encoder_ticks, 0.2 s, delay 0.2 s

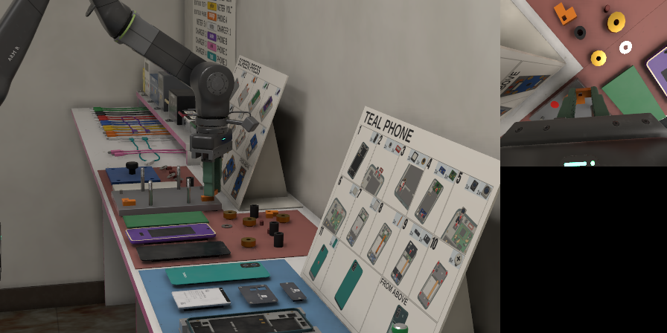R joints -3 44 79 -1 56 39, 601 -38 51, 0 -1 -100, -59 -81 1, 25. Torso joints 354. Base. Camera 207 -1673 498, 27 93 -23, 96 -28 1
2013,2550,2952,2041,2689,2495,25,354,0,0,2048

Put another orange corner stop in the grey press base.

1902,2554,2944,2046,2693,2274,0,354,0,0,2048
